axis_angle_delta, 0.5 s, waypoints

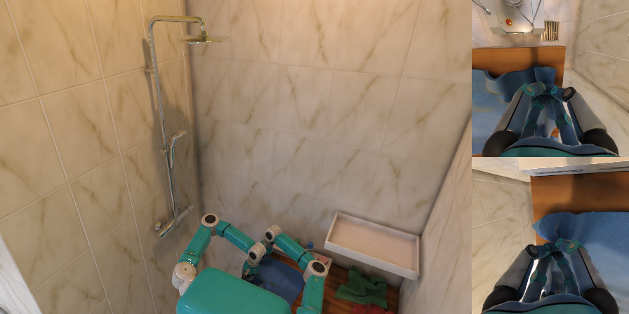R 492 84 47, 0 29 -96, -71 -68 -21, 2, tips 0 -2 123, 7 0 120, 0 13 124, -6 0 128. L 336 93 46, 1 24 -97, -70 69 16, 4, tips 0 4 124, 6 0 121, 0 -14 124, -6 0 127. Base. Camera -615 -357 1357, 77 42 -49, 47 -88 0

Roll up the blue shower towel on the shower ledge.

right position: 0.0 -1.8 -0.4; rotation: 1.00 0.02 0.00 9.2; gripper: 0.0; thumb: 0.0 1.5 -1.2; index: -1.6 0.0 -1.1; middle: 0.0 -2.5 -1.6; ring: 3.4 0.0 -2.2
left position: -0.1 -1.7 -0.5; rotation: 1.00 0.01 0.00 9.7; gripper: 0.0; thumb: 0.0 -1.7 -1.1; index: -1.8 0.0 -1.2; middle: 0.0 2.7 -1.7; ring: 3.2 0.0 -2.1
